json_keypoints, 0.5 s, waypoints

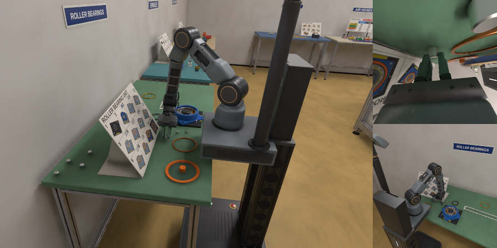R 366 -11 32, 0 64 -77, -100 0 1, 17. Base. Camera 169 1005 677, 8 -87 -49, -99 -12 5
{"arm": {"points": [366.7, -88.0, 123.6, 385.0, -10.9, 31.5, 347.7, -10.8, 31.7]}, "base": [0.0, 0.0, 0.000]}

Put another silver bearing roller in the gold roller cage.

{"arm": {"points": [362.2, -93.4, 150.1, 379.5, -17.1, 58.1, 352.0, -15.7, 58.2]}, "base": [-0.1, 0.0, 0.000]}
